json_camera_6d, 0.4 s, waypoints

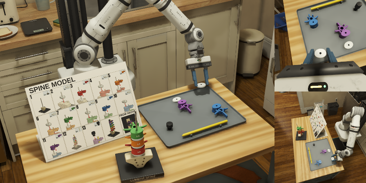R 300 -39 1852, 15 99 -3, -98 14 -11, 42. Base. Camera 1893, -6 -84 -54
{"arm": {"position": [0.300, -0.039, 1.852], "rotation": [0.105, -0.045, -0.993, -0.984, 0.143, -0.110], "gripper": 0.042}, "base": [0.000, 0.000, 0.000]}

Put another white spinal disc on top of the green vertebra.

{"arm": {"position": [0.226, -0.084, 1.733], "rotation": [0.112, 0.014, -0.994, -0.980, 0.169, -0.108], "gripper": 0.032}, "base": [0.000, 0.000, 0.000]}
